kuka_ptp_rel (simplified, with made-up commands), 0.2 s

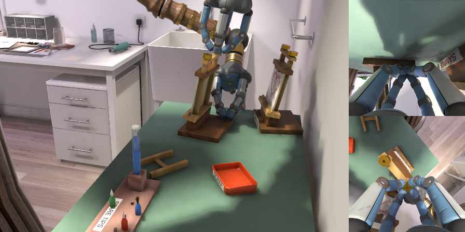R joints -15 64 -74 59 69 -89 -9, 590 300 1067, -16 6 -98, 19 98 2, 19, tips 0 -20 179, 21 -4 179, 5 19 179, -17 3 179. L joints 56 42 -80 49 94 -82 -160, 625 311 855, -11 -74 -67, 77 36 -52, 3, tips 0 11 175, 10 -1 176, -1 -12 177, -11 0 177. Torso joints 586. Camera 555 -733 1283, -8 92 -39, 100 9 1

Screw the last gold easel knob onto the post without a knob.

R: GRIP(4.4)
R: SET_thumb({thumb_x -1.5, thumb_y -9.1, thumb_z 4.5})
R: SET_index({index_x 13.5, index_y -9.0, index_z 7.3})
R: SET_middle({middle_x 10.0, middle_y 13.5, middle_z 8.0})
R: SET_ring({ring_x -10.6, ring_y 8.0, ring_z 6.5})
L: GRIP(0.0)
